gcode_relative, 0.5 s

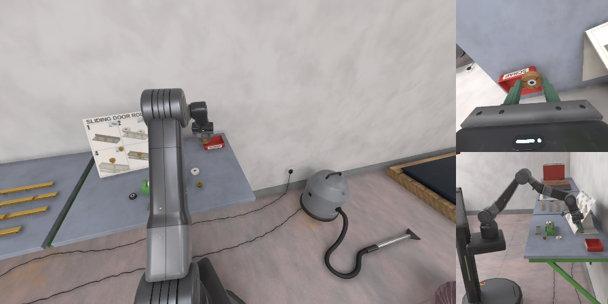R 680 -385 964, 30 -18 -94, 51 86 0, 43. Base. Camera -95 -49 1503, 67 -43 -60, -54 -84 0

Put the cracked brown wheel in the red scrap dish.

G91 G1 X50.1 Y-76.5 Z-24.4 A0.0 B-0.3 C-3.0 S32.8
